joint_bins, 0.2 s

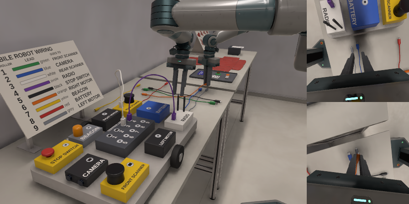R joints 80 40 -104 92 82 -70 -23, 624 -249 53, -1 0 -100, -98 22 1, 13. L joints 90 27 -109 102 85 -81 -5, 576 153 121, -3 17 -99, 98 18 0, 28. Torso joints 825. Base. Camera -22 1100 542, 57 -72 -39, -78 -62 0

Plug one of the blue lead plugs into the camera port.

128 122 129 112 132 128 87 0 128 128 128 128 128 128 128 56 128 128 128 128
